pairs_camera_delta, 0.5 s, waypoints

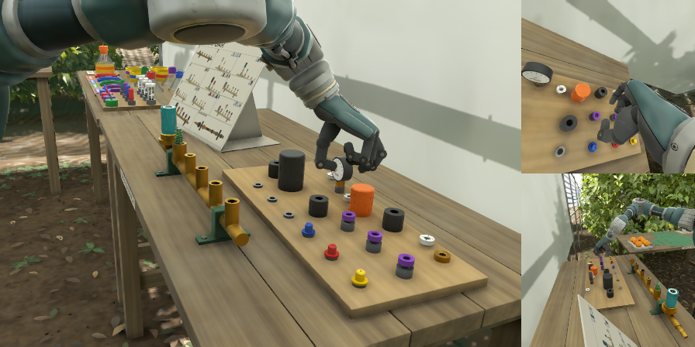R 142 1 760, -5 94 34, 100 7 -3, 20, tips 17 22 106, 17 71 108, 6 44 74, -10 41 66, -21 39 60. Base. Camera 369, 4 -94 -34

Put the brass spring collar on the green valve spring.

position x=+125 y=+90 z=-67 rotation rx=+0.0 ry=+1.4 rz=-0.1 grip=+1 thumb thumb_x=+0 thumb_y=+0 thumb_z=+0 index index_x=+0 index_y=+0 index_z=+0 middle middle_x=+0 middle_y=+0 middle_z=+1 ring ring_x=+0 ring_y=+0 ring_z=+0 little little_x=+0 little_y=+0 little_z=+0
